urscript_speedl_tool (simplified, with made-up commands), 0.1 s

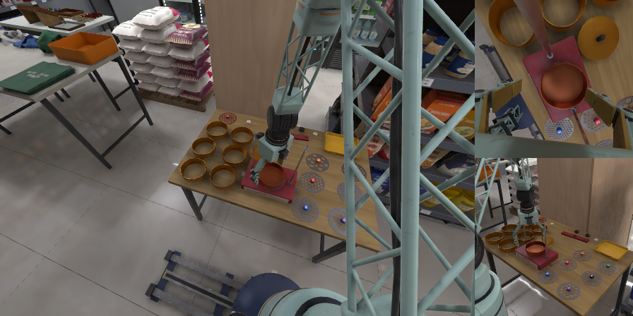R 150 728 483, 0 100 1, 77 0 64, 163. Base. Camera 854, 0 79 62, 100 0 0

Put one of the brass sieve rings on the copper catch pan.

speedl(in_tool([0.050, -0.241, -0.021, 0.02, -0.04, 0.12]), a=5)
rq_move(20)
set_base([0.000, 0.000, 0.00])
